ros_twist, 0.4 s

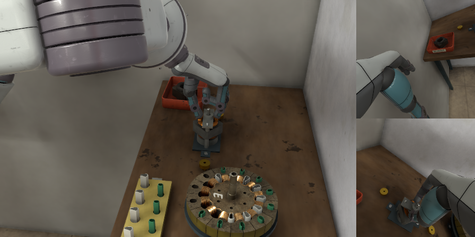R 827 -134 92, 3 -2 -100, 86 -51 4, 12, tips 22 37 153, 23 83 154, 9 56 79. L 642 263 138, 0 0 -100, -100 0 0, 119, tips 21 14 152, 30 -130 154, 6 -130 154. Base. Camera 377 -862 652, 37 74 -56, 89 -45 0

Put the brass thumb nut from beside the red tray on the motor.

right_twist: {linear: {x: 0.000, y: 0.000, z: 0.010}, angular: {x: 0.00, y: 0.00, z: 0.00}}
right_gripper: {position: 0.020}
right_thumb: {thumb_x: 0.000, thumb_y: -0.004, thumb_z: 0.000}
right_index: {index_x: 0.000, index_y: 0.000, index_z: 0.000}
right_middle: {middle_x: 0.000, middle_y: -0.003, middle_z: 0.017}
left_twist: {linear: {x: 0.000, y: 0.000, z: 0.000}, angular: {x: 0.00, y: 0.00, z: 0.00}}
left_gripper: {position: 0.119}
left_thumb: {thumb_x: 0.000, thumb_y: 0.000, thumb_z: 0.000}
left_index: {index_x: 0.000, index_y: 0.000, index_z: 0.000}
left_middle: {middle_x: 0.000, middle_y: 0.000, middle_z: 0.000}
cmd_vel: {linear: {x: 0.000, y: 0.000}, angular: {z: 0.000}}
